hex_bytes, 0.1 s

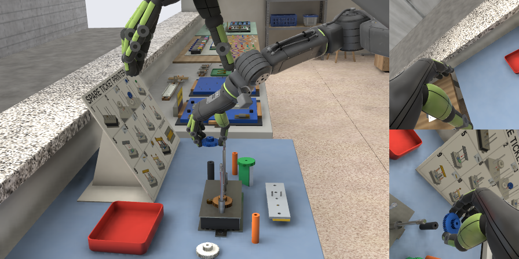R 25 393 1035, 2 96 26, -99 -1 11, 36, tips 16 20 124, 21 71 125, 4 71 125, -13 65 122, -28 67 109. L -19 104 554, 0 100 0, 100 0 -5, 96, tips 15 12 123, 21 -106 124, 4 -106 125, -13 -107 122, -28 -104 102. Base. Camera 513, -1 33 94, 100 3 0

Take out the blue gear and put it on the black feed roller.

8227F9881800800800C99800800800800800800800800800800800800800800800800800800800800800000800800800800800800800800800800800800800800800800800800
